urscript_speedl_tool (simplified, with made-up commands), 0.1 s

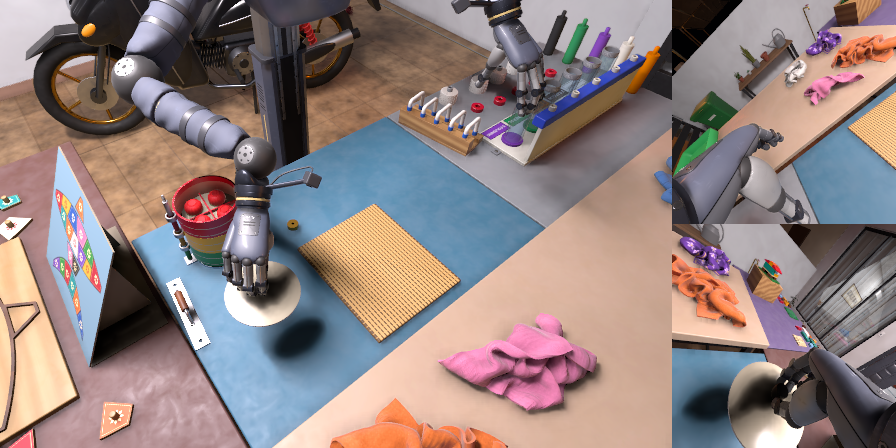R -130 644 407, -2 97 -23, -5 -23 -97, 16, tips 15 32 124, 21 65 126, 4 62 125, -12 58 122, -28 59 109. L 341 475 747, 0 100 0, -56 0 83, 96, tips 15 12 123, 21 -106 124, 4 -106 125, -13 -107 122, -28 -104 102. Base. Camera 818, 1 76 65, 100 -1 0

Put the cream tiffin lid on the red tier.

right: speedl(in_tool([-0.109, -0.130, -0.154, 0.00, 0.08, -0.37]), a=5)
right: rq_move(250)
right: set_thumb([0.000, 0.000, 0.000])
right: set_index([0.000, 0.000, 0.000])
right: set_middle([0.000, 0.000, 0.000])
right: set_ring([0.000, 0.000, 0.000])
right: set_little([0.000, 0.000, 0.000])
left: speedl(in_tool([0.000, 0.000, 0.000, 0.00, 0.00, 0.00]), a=5)
left: rq_move(0)
left: set_thumb([0.000, 0.000, 0.000])
left: set_index([0.000, 0.000, 0.000])
left: set_middle([0.000, 0.000, 0.000])
left: set_ring([0.000, 0.000, 0.000])
left: set_little([0.000, 0.000, 0.000])
set_base([0.000, 0.000, 0.00])
